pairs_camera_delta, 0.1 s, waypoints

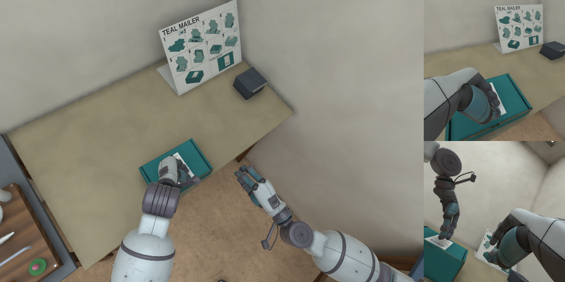R 104 128 829, -57 -41 71, -19 -77 -61, 15, tips 21 40 153, 30 75 155, 6 76 155. L -98 121 856, 34 29 89, 51 74 -44, 3, tips 22 -46 154, 30 -70 155, 6 -70 154. Base. Camera 950, 16 -40 -90

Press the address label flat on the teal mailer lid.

R: position x=-2 y=+1 z=+1 rotation rx=+0.0 ry=+0.2 rz=+0.0 grip=+1 thumb thumb_x=+0 thumb_y=+0 thumb_z=+0 index index_x=+0 index_y=+0 index_z=+0 middle middle_x=+0 middle_y=+0 middle_z=+0 | L: position x=-3 y=+9 z=+17 rotation rx=-0.2 ry=+0.2 rz=-0.1 grip=+1 thumb thumb_x=+0 thumb_y=-1 thumb_z=-1 index index_x=+0 index_y=+0 index_z=+0 middle middle_x=+0 middle_y=+0 middle_z=+1 | base forward=+0 left=+1 turn_left=+0.0
